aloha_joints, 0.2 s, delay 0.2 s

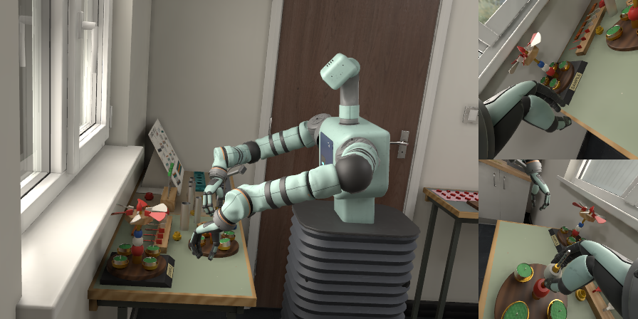R joints 64 32 -56 98 82 -66 49, 467 62 126, -23 25 -94, 69 72 2, 23, tips 13 20 104, 21 56 105, 5 55 105. L joints 61 92 -74 105 97 -33 13, 499 377 113, 0 0 -100, -91 42 0, 19, tips 13 -24 105, 20 -55 105, 5 -55 105. Torso joints 240. Base. Camera 532 1634 689, -8 -97 -23, -99 6 9
[1.066, 1.604, -1.296, 1.826, 1.689, -0.572, 0.222, 0.23, 0.013, -0.024, 0.105, 0.020, -0.055, 0.105, 0.005, -0.055, 0.105, 1.120, 0.554, -0.982, 1.717, 1.429, -1.156, 0.863, 0.29, 0.013, 0.020, 0.104, 0.021, 0.056, 0.105, 0.005, 0.055, 0.105, 0.240, 0.000, 0.000, 0.000]

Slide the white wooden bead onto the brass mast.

[1.066, 1.604, -1.296, 1.826, 1.689, -0.571, 0.222, 0.23, 0.013, -0.024, 0.105, 0.020, -0.055, 0.106, 0.005, -0.055, 0.105, 1.054, 0.525, -1.005, 1.666, 1.360, -1.090, 0.794, 0.10, 0.013, 0.027, 0.103, 0.020, 0.053, 0.104, 0.005, 0.052, 0.104, 0.240, 0.000, 0.000, 0.000]
